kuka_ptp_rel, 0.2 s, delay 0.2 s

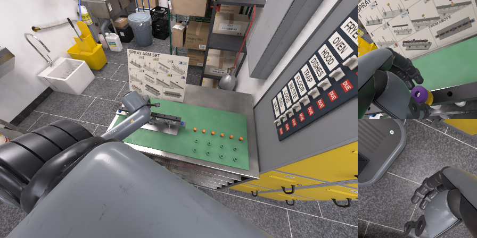R joints -37 12 -8 78 11 -55 -5, 13 -338 701, -78 0 -63, 63 1 -78, 32, tips 17 23 124, 26 71 125, 6 71 124, -15 71 121. L joints -28 37 -4 128 1 -72 61, 397 405 1035, 1 -2 -100, -77 -63 0, 35, tips 17 -21 124, 26 -72 125, 6 -72 124, -13 -40 66. Torso joints 878. Base. Head 31 57. Camera 110 35 1620, 46 27 -84, 51 -86 0

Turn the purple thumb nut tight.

R: PTP_REL {A1 -0.04, A2 0.03, A3 0.02, A4 0.08, A5 0.05, A6 -0.04, A7 -0.04}
R: GRIP(31.1)
L: PTP_REL {A1 7.67, A2 -7.32, A3 0.37, A4 -6.08, A5 -6.74, A6 -14.14, A7 12.70}
